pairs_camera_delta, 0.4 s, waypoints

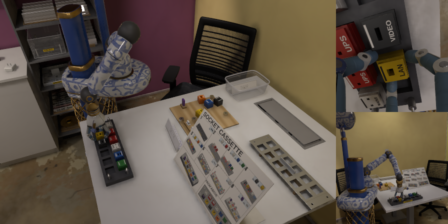R -344 119 1298, 4 78 62, -92 -21 33, 46, tips 0 -32 146, 26 14 147, -27 15 146. Base. Camera 962, -2 -77 -64

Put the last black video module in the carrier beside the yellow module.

position x=+0 y=+0 z=+0 grip=+7 thumb thumb_x=+0 thumb_y=-3 thumb_z=+0 index index_x=+4 index_y=+3 index_z=+0 middle middle_x=-3 middle_y=+2 middle_z=+0 | base forward=+0 left=+0 turn_left=+0.0
